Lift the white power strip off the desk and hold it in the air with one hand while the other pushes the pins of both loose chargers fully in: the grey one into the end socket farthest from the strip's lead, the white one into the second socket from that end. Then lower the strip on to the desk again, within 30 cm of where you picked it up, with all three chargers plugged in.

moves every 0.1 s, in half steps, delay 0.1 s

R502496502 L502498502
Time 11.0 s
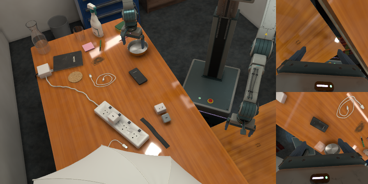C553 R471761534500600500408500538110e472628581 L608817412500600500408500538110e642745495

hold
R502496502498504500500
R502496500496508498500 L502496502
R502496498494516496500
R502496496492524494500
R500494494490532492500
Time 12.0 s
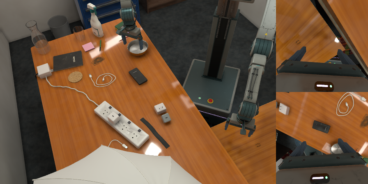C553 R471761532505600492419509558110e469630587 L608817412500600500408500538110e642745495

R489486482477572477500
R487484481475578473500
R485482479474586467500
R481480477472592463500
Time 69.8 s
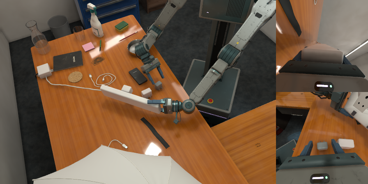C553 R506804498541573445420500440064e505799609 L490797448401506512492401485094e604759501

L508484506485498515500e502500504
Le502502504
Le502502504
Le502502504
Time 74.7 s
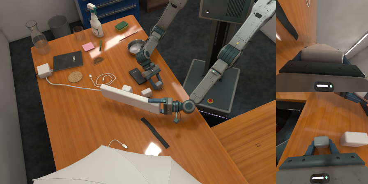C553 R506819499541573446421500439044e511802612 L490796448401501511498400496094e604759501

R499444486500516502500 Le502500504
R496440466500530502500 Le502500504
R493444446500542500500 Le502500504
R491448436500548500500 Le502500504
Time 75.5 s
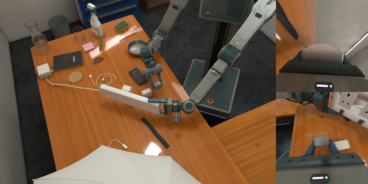C553 R504805486520574436404500471044e518804597 L490796448401501511498400496094e604759501

R490460452502554502500 Le502500504
R492462458502552502500 Le502500504
R492466466502552502500 Le502500502
R493466470500552500500 Le502500502
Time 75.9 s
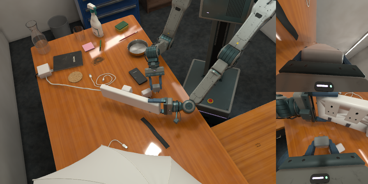C553 R502801479503575434400500496044e525806588 L490796448401501511498400496094e604759501

R493468474502554500500 Le502500502
R493468474502552502500 Le502502504
R494474462502546502500 Le502502504
R494478448502536502500 Le504502504
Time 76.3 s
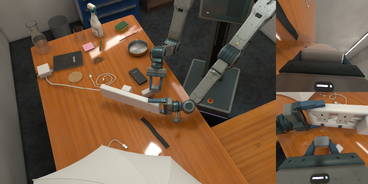C553 R500796474485576437403500524044e535806578 L490796448401501511498400496094e604759501

R493486440500524502500 Le504502504
R493492440 Le504502504
R494496448 Le504502504
R496496460 Le504502504
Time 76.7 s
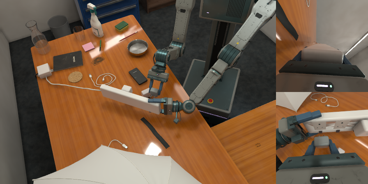C553 R498794465474576441408499539044e541803567 L490796448401501511498400496094e604759501

R499494474 Le504502504
Le504502504
Le504502504
Le504502504
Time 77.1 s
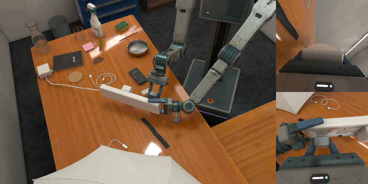C553 R497794460474576441408499540044e542801563 L490796448401501511498400496094e604759501

Le504502504
R502496502 Le504502504
Le504502504
Le504502504
Le504502504
Le504502504
Le504502504
R502496502500500500500 Le504502504
Le504502504
Le504502504
Le504502504
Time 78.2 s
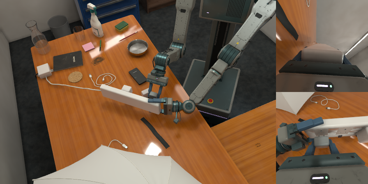C553 R497795460474576441408499539044e541801563 L490796448401501511498400496094e604759501

Le504502504
Le504502504
Le504502504
Le504502504
R502496498498502500500 Le504502504
R500498496496502500500 Le504502504
R500498492 Le504502504
R500498492 Le504502504
Le504502504
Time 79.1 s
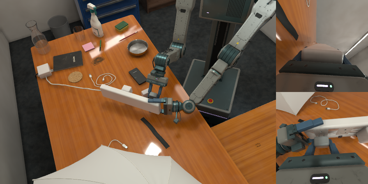C553 R497795459473576440408500540044e541801563 L490796448401501511498400496094e604759501

Le504502504
Le504502504
Le504502504
Le504502504
Le504502504
Le504502504
Le504502504
R502494500
R500494496
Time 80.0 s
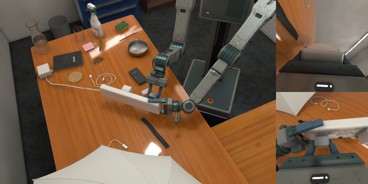C553 R496795458473575440408500540044e541801562 L490796448401501511498400496094e604759501

R500496492
R498496492
R500496492
R500496492
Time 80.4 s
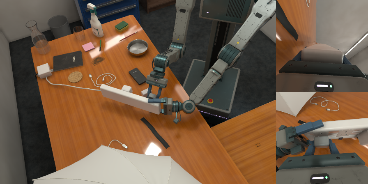C553 R496795457473575440408500540044e541800562 L490796448401501511498400496094e604758500

R500496492
R500496492
hold
R500496494
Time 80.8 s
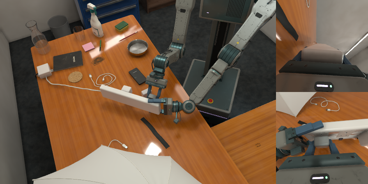C553 R496795456473576440408500540044e540800561 L490796447401501510498400496094e604758500

R500496494 L510488510
R500496494498498500500
R498496492
hold
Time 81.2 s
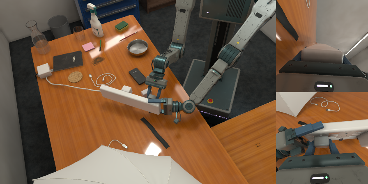C553 R495795455474576440408500540044e540800560 L490796447401501510498400496094e604757500

R498496492
hold
R498496492
R498496492498498502500
hold
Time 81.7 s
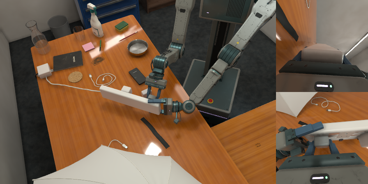C553 R495795455475576440408500539044e539799560 L490796447400502510498400496094e604757500

R498496492
R498496492
R498496492
R498496492
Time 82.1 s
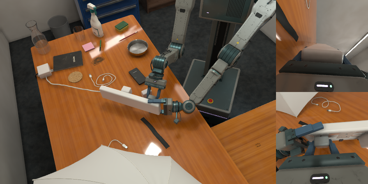C553 R495795455475576440408500538044e539799560 L490796447400502509498400496094e604757500

hold
R496498492
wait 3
R498496492 Le504514510
hold
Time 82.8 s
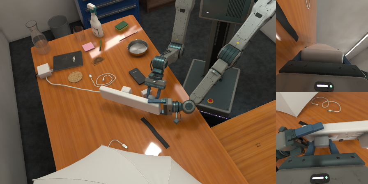C553 R495795454476576439407500538044e538799560 L490796447400502509498400496094e604757500

R498496492
R498496492
R496498490
hold
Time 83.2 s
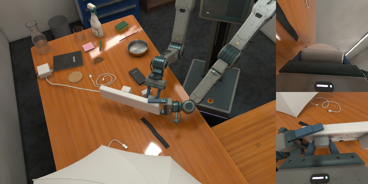C553 R495795454475576440408500538044e538799559 L490796447400501509498400496094e604758501

hold
R498496492498500502500
R496496490
hold
hold
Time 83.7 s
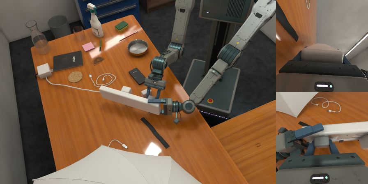C553 R494795453476576440408501538044e538798559 L490796447400502509498400496094e604758500

hold
R496498490
hold
hold
hold
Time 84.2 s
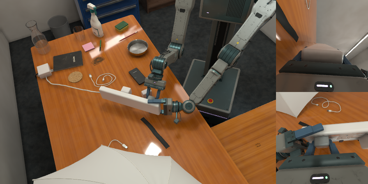C553 R494795453476576440408501538044e538798559 L490796446400502508498400496094e604758500

R498496496 Le504510508
R500494500498502504500 Le504510508
R502494506498504504500 Le504510508
R504494508498504504512 Le504506504
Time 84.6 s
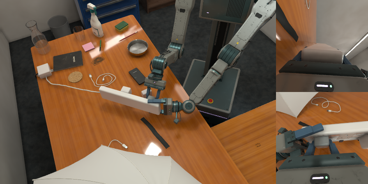C553 R494795453475576440408500538044e538798559 L490796447400501509498400496094e604758501

Le504504504
Le504502504
Le504502502
Le502500502
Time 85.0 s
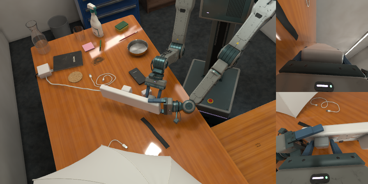C553 R494795454474576440408499540056e539799559 L490796448401501511498400496094e604759501

Le502500502
R504494506 Le502500502
R511494520 Le502500504
R518494539 Le502502504
R519494571500498500500 Le502502504
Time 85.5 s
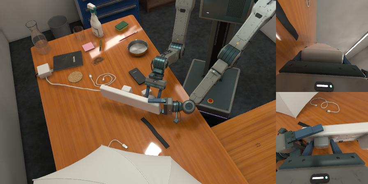C553 R495795455473575440408499540056e540800561 L490796448401501511498400496094e604759501

R516494593502492500524 Le502502504
R504496592506478500500 Le502500502
R492500576508466502500 Le502500502
R481502559512456501500 Le502500502
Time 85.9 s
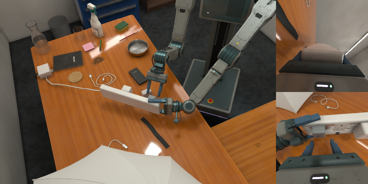C553 R497794466475576440407499537057e538803569 L490796448401501511498400496094e604759501

R476506549512452501500 Le502502504
R474504547514450499500 Le502502504
R476506547512448499500 Le502502504
R476508549512448499500 Le502502504
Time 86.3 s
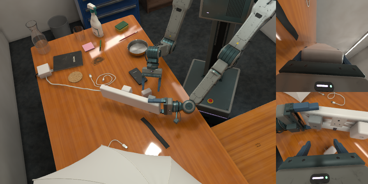C553 R493796475489579440401497513080e524803578 L490796448401501511498400496094e604759501

R474512549512448501500 L510488508500500506500e502498506
R474516549512450501500 L510488510496502506500e502496504
R474518549512450501500 L512486509492504508500e502496502
R476520549512452501500 L515484511486506511500e504496500
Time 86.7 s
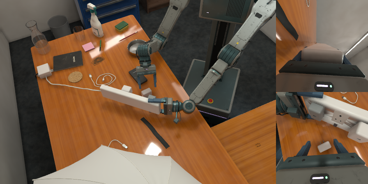C553 R489798482505583445401497485080e511798586 L490796448401502511498400497094e604759501

R476520547512454499500 L515482513485506513500e504498502
R480514539510462500500 L515482515481506513500e504498502
R485510531508470500500 L515484515481506513500e504498504
R493504518 L517484515482506511500e504498502
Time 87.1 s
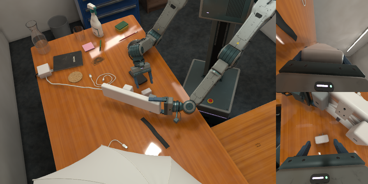C553 R485802489518587453408499461080e502794591 L491795449401500514501400506094e605758500

R498500510502490500500 L517484513484506511500e504498502
Le504498502
Le502500502
Le502502502
